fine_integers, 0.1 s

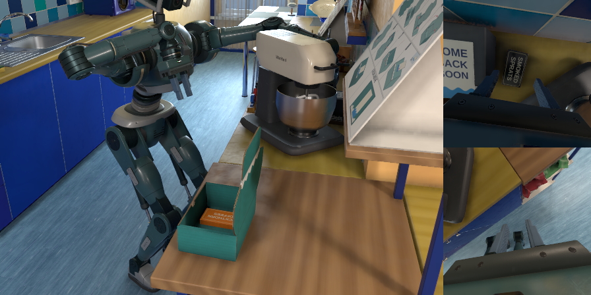R 330 -218 182, 37 0 -93, 1 -100 0, 35. L 643 284 82, 18 5 -98, 28 -96 0, 74. Base. Camera 1268 -1295 658, -53 73 -42, 81 59 1
33001,-21781,18186,-30824,-115,-5961,3545,64290,28408,8250,-30696,-4437,-2961,7381,0,0,0

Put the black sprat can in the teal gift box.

33018,-21800,18180,-30820,-110,-5957,3545,64311,28435,7907,-30702,-4441,-2987,7381,-9,-8,1
